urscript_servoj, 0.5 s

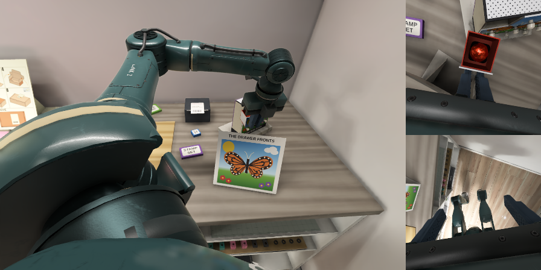R joints 127 31 -96 98 -57 98 -113, 403 -106 351, 0 0 -100, 0 -100 0, 110. L joints 107 62 -108 103 84 -89 108, 472 364 160, 10 21 -97, 93 -37 2, 10. Torso joints 367. Base. Head 57 40. Camera 76 71 504, 42 64 -65, 84 -55 0
servoj([2.2084, 0.5412, -1.6828, 1.7031, -1.0015, 1.7160, -1.9665]) # right
rq_move(0) # right
servoj([1.8687, 1.0845, -1.8874, 1.7997, 1.4619, -1.5474, 1.8905]) # left
rq_move(233) # left
set_torso([0.367])
set_base([0.000, 0.000, 0.0000])
set_head([0.9882, 0.7049])

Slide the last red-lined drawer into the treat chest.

servoj([1.8100, 0.8858, -1.8617, 1.4907, 1.5223, -1.6030, 2.1052]) # left
rq_move(254) # left
set_head([0.9871, 0.7048])
